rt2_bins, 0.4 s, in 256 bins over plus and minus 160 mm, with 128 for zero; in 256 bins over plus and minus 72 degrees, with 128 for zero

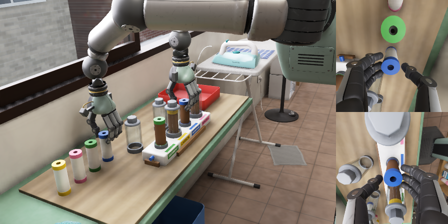R 491 -38 963, 0 0 -100, -100 1 0, 41, tips 0 -31 145, 23 28 146, 0 28 147, -23 27 147. L 654 219 922, 0 0 -100, 100 0 0, 41, tips 0 31 145, 23 -28 147, 0 -28 147, -23 -27 146. Base. Camera -43 979 1424, 47 -79 -39, -87 -49 -6

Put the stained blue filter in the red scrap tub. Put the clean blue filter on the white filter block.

0 128 128 127 128 128 128 225 128 137 124 128 125 127 128 124 126 128 124 126 128 128 127 128 128 128 229 128 112 121 128 136 125 128 135 126 128 135 126 128 128 128
